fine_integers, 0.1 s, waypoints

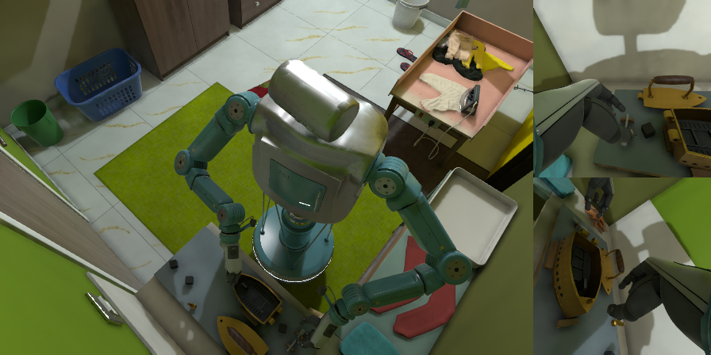R 459 -52 153, 36 -7 -93, 70 68 22, 23, tips 15 21 124, 16 73 125, 6 43 74. L 484 232 123, 17 -54 -82, -96 -29 0, 22, tips 15 -21 124, 15 -73 126, 6 -43 75. Base. Camera 621 179 1274, -42 -25 -87, -52 86 1
45916,-5170,15277,11170,25385,1222,2257,1517,2071,12407,1553,7307,12507,635,4350,7410,48351,23206,12338,21734,-16110,6747,2244,1527,-2061,12412,1526,-7288,12550,615,-4322,7463,0,0,0

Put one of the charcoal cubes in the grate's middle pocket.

46039,-6084,15363,12311,24836,1753,2262,1502,2061,12407,1463,7334,12474,634,4356,7427,48295,23209,12408,21704,-16119,6728,2180,1534,-2039,12414,1494,-7294,12531,608,-4325,7420,38,39,-6
